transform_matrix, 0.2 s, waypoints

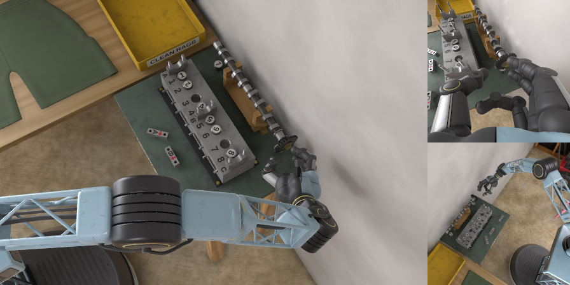R 868 -189 989, 34 75 -57, 89 -44 -6, 40, tips 0 -33 176, 30 25 178, 0 30 178, -30 -25 119. Base. Camera 457 -497 2252, 20 34 -92, 85 -53 -1
matrix: 0.294 0.895 0.336 0.868 0.492 -0.443 0.749 -0.189 0.819 -0.055 -0.571 0.989; gripper: 0.040; thumb: 0.000 -0.033 0.176; index: 0.030 0.025 0.178; middle: 0.000 0.030 0.178; ring: -0.030 -0.025 0.119
base: 0.000 0.000 0.000

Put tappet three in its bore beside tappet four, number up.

matrix: 0.286 0.899 0.333 0.875 0.483 -0.435 0.760 -0.200 0.827 -0.057 -0.559 0.939
